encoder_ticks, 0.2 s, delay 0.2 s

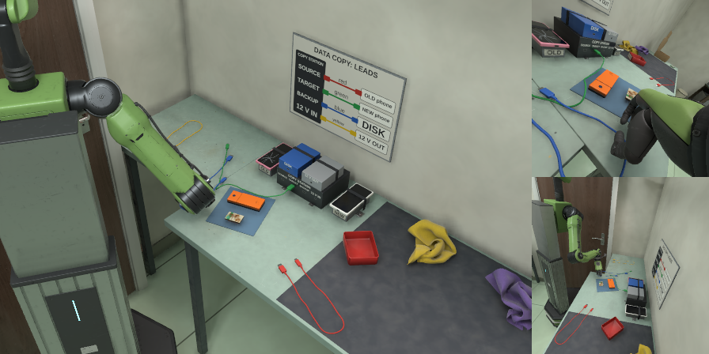R joints -36 34 122 -111 145, 155 -402 18, 7 -11 -99, -62 -78 4, 7, tips 18 32 107, 18 63 108, 6 44 74, -10 40 66. Torso joints 775. Base. Camera -1226 -241 1305, 74 -20 -65, -26 -97 1
1636,2439,3435,789,3702,7,18,32,107,18,63,108,6,44,74,-10,40,66,775,0,0,2048

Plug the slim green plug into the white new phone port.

1763,2501,3397,767,3606,8,18,30,107,18,64,108,6,44,74,-10,40,65,775,0,0,2048
